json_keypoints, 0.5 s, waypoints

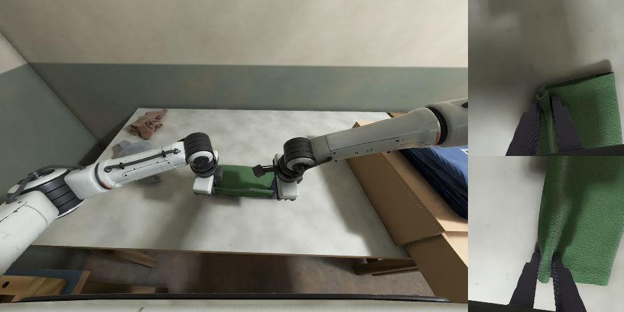R 424 -145 819, 16 0 -99, 99 -3 16, 20. L 438 79 819, 16 -1 -99, 98 -12 16, 20. Base. Head 0 49. Camera 147 0 1334, 66 0 -75, 0 -100 0
{"right": {"points": [404.5, -144.9, 937.4, 403.8, -144.4, 815.7, 443.7, -145.5, 822.2]}, "left": {"points": [419.1, 80.4, 937.9, 458.1, 76.9, 822.7, 418.5, 81.6, 816.2]}, "base": [0.0, 0.0, 0.000], "head": [0.001, 0.848]}

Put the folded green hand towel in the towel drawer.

{"right": {"points": [408.9, -145.0, 934.8, 413.6, -145.5, 814.0, 442.1, -146.2, 818.6]}, "left": {"points": [424.0, 81.1, 935.6, 457.7, 78.3, 819.5, 428.4, 81.9, 814.7]}, "base": [0.1, 0.0, 0.000]}
